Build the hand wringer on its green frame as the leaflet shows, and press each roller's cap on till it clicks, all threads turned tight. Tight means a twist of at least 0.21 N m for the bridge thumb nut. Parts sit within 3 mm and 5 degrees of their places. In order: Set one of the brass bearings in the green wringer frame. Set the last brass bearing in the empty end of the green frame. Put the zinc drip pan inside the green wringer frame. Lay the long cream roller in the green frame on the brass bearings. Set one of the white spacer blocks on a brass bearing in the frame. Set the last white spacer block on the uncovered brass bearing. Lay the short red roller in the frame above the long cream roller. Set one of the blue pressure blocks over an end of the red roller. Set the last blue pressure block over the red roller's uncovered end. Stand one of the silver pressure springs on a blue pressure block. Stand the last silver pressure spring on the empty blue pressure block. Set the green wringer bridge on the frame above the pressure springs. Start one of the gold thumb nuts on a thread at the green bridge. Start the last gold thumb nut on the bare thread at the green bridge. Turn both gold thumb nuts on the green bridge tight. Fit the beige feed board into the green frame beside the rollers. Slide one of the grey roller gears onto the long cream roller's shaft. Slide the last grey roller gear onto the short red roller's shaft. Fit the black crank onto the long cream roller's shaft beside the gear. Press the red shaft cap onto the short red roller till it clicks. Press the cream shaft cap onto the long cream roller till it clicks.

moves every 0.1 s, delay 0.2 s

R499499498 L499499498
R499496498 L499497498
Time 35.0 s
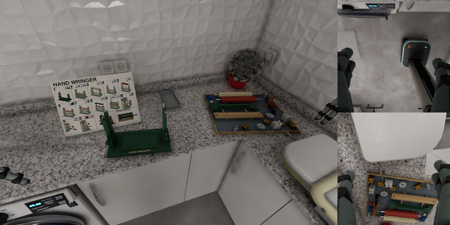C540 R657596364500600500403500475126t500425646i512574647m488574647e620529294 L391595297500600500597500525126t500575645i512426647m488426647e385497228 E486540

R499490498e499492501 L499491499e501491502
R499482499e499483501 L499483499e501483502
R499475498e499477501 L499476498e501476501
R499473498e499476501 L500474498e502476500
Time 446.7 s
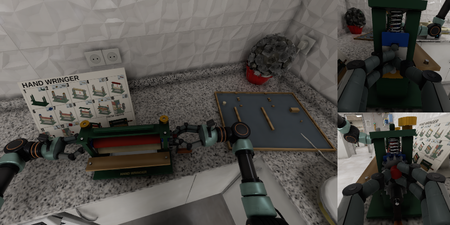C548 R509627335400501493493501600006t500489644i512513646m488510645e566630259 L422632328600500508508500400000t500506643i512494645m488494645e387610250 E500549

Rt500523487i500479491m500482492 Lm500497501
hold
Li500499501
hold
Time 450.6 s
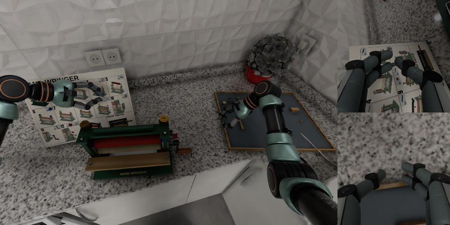C548 R571650372458591505515501599025t500478645i512521647m488521647e584608291 L435599366555559558487575435003t500510645i512490647m488491646e388606265 E500549

R554484507496507478500 L516468507526490518500
R549484505496507481500 L513470504525490516500
R536487503497505486500 L508476501519492512500
R523490501498504490500 L505483499513494508500
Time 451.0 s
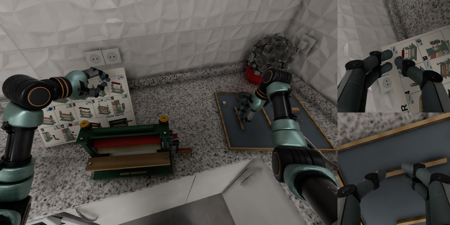C548 R594645376488599502526501597025t500478645i512521647m488521647e586600298 L442586371532544584473589464003t500510645i512490647m488491646e407619269 E500549

R510494499 L501490499507497505500
hold
R499499499
hold
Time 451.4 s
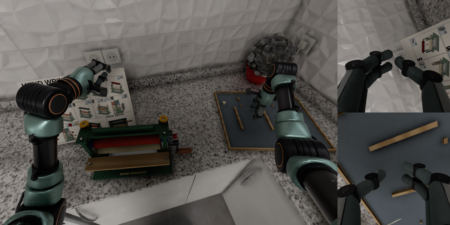C548 R603641377500600500530500595025t500478645i512521647m488521647e586597300 L444580371522532592465591477003t500510645i512490647m488491646e417623269 E500549

hold
hold
R499498499 L500500499
hold
hold
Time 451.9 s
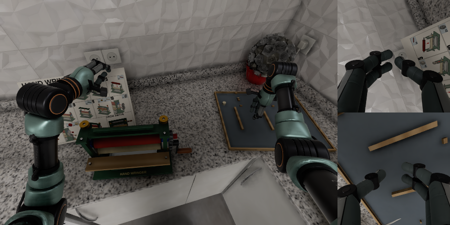C548 R603642377500600500530500595025t500478645i512521647m488521647e586597300 L444580371522532592465591477003t500510645i512490647m488491646e417623269 E500549

R499499499 L499499499
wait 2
B501497505
B505490518
B511480537
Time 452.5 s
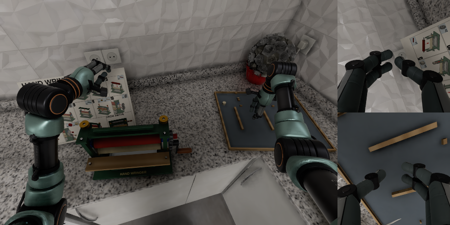C548 R603641377500600500530500595025t500478645i512521647m488521647e587597300 L444580371522532592465591477003t500510645i512490647m488491646e417623269 E500549

B517471553
B520465562
B519466561
B517470554
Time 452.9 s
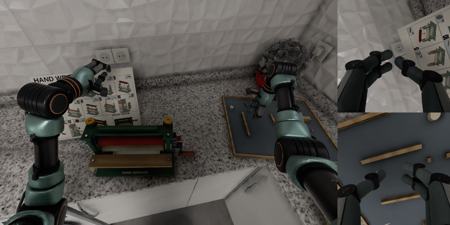C548 R603641377500600500530500595025t500478645i512521647m488521647e587597301 L444580372522532592465591477003t500510645i512490647m488491646e418623270 E500549

B512478540
B506489521
hold
hold
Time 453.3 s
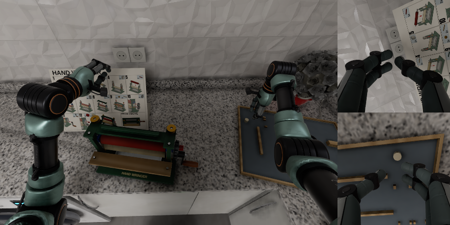C548 R602642376500600500530501595025t500478645i512521647m488521647e585597299 L443580371522532592465591477003t500510645i512490647m488491646e415623268 E500549

hold
hold
hold
hold
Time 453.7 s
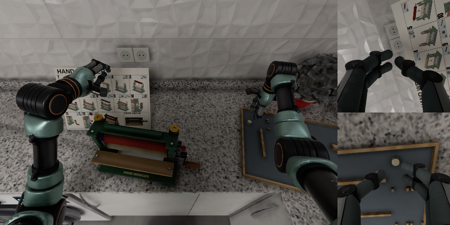C548 R603641377500600500530500595025t500478645i512521647m488521647e587597301 L444580371522532592465591477003t500510645i512490647m488491646e418623269 E500549

hold
hold
hold
hold
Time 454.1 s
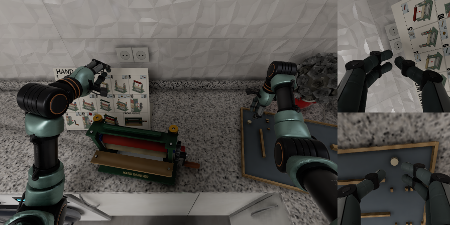C548 R603642377500600500530500595025t500478645i512521647m488521647e586597300 L444580371522532592465591477003t500510645i512490647m488491646e417623269 E500549

R500509499
R501519499
R500526498
R500527498
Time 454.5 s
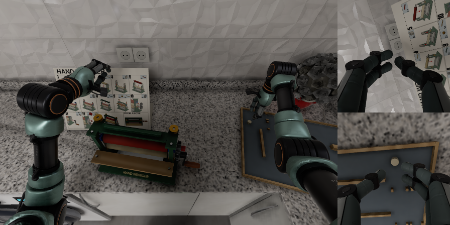C548 R603644377500600500530500595025t500478645i512521647m488521647e586598300 L444580371522532592465591477003t500510645i512490647m488491646e417623269 E500549

R500524498
R500517498
R500509499
R499503499
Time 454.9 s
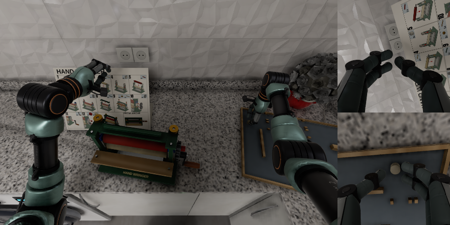C548 R603655377500600500530500595025t500478645i512521647m488521647e585599299 L444580371522532592465591477003t500510645i512490647m488491646e417623269 E500549

hold
hold
Rt500504500i500496500m500495499
Ri500495500m500494499
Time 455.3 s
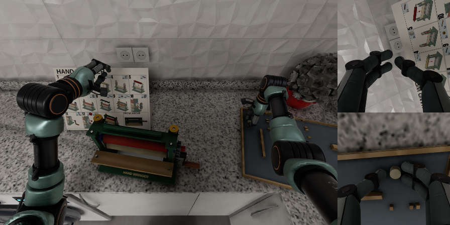C548 R603657377500600500530500595025t500478645i512521647m488521647e585599299 L444580371522532592465591477003t500510645i512490647m488491646e417623269 E500549

Rt500504501i500495500m500494500
Rt500504500i500495500m500495500
Rt500505500i500495500m500495500
Rt500506500i500495500m500495500
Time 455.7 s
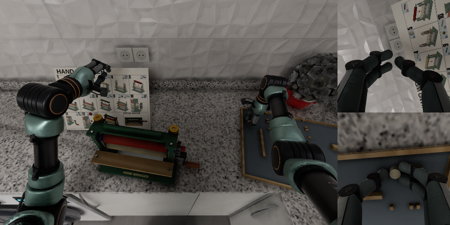C548 R603657377500600500530500595015t500483646i512515647m488515647e585599299 L444580371522532592465591477003t500510645i512490647m488491646e417623269 E500549

Rt500501500i500494500m500499500
Rt500505498i500496498m500496498
Rt500515493i500489495m500488495
Rt500524488i500484492m500482492
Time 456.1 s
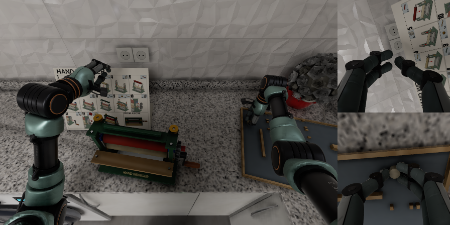C548 R603656377500600500530500595010t500485646i512512647m488512647e585599299 L444580371522532592465591477003t500510645i512490647m488491646e417623269 E500549

R500497499t500519491i500487494m500486494
R500489498i500487494m500486494
R498480498
R488474499502498505500m500485494
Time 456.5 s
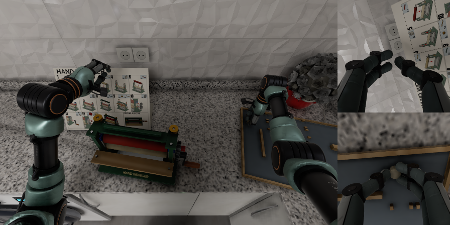C548 R603655377500600500530500595008t500487645i512511646m488512646e585599299 L444580371522532592465591477003t500510645i512490647m488491646e417623269 E500549

R474475499503495510500
R456486498505491517500
R443499496506489523500t500520490i500485493m500483493
R440503493505489525500t500522488i500483492m500482491
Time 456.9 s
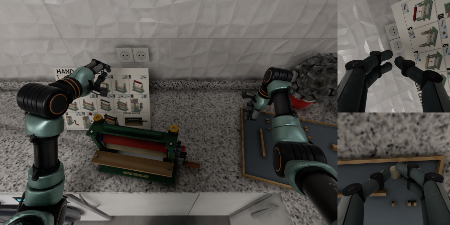C548 R593646377487599504524499597008t500487645i512511646m488512646e585601297 L444580371522532592465591477003t500510645i512490647m488491646e417623269 E500549

R443502490505489525500t500524487i500481491m500480491
R445500486504490525500m500480490
R445499481503490526500
R446498475503490527500
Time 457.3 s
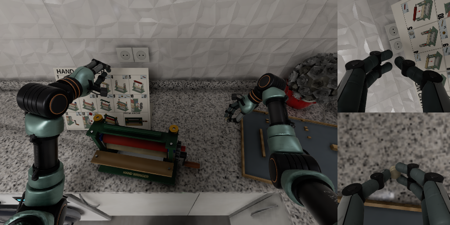C548 R565647373448586505507498600007t500487645i512511646m488512646e584608292 L444580371522532592465591477003t500510645i512490647m488491646e417623269 E500549

R448498471502491528500
R452497467500493529500
R457496465498494529500
R463495462497495529500
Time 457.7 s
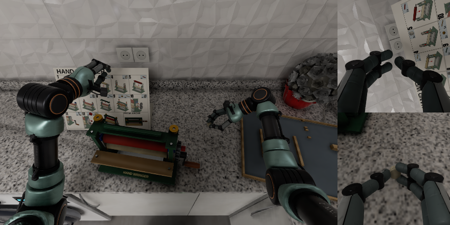C548 R543646360419559499496497600007t500487645i512511646m488511646e582616283 L444580371522532592465591477003t500510645i512490647m488491646e417623269 E500549

R467494460496495529500
R473492458495497530500
R476490459494499531500
R484492468495500524500
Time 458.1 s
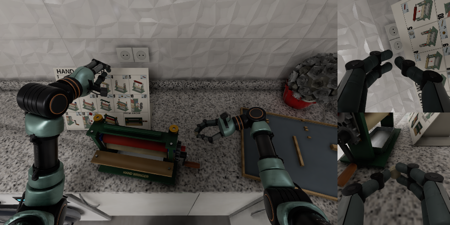C548 R531643346404526492491499600007t500487645i512511646m488511646e580623271 L444580372522532592465591477003t500510645i512490647m488491646e417623269 E500549

R491494479497500516500
R496497490498500508500t500522489i500483492m500482492
Rt500517492i500487494m500485494
R500499499
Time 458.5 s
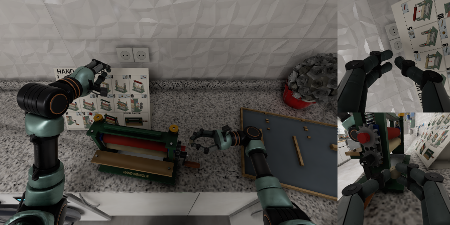C548 R526640337400500492492503600007t500487645i512511646m488512646e578627263 L444580372522532592465591477003t500510645i512490647m488491646e417623269 E500549

hold
Ri500486494 B500501499
B497506490
B493516473
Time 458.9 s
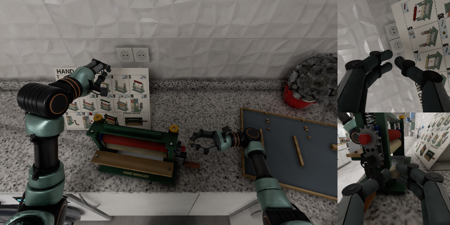C548 R526640337400500492492503600007t500487645i512511646m488512647e577627263 L444580372522532592465591477003t500510645i512490647m488491646e417623269 E500549

B488528454
B485536441
B484538438
B484537440
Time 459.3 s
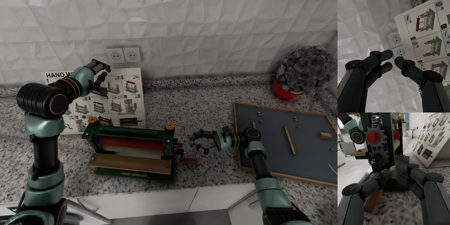C548 R526640336400500491491503600007t500487645i512511646m488512647e576627262 L443580371521532592465591477003t500510645i512490647m488491646e416623269 E500549

B487531449
B492519466
B497507486
hold
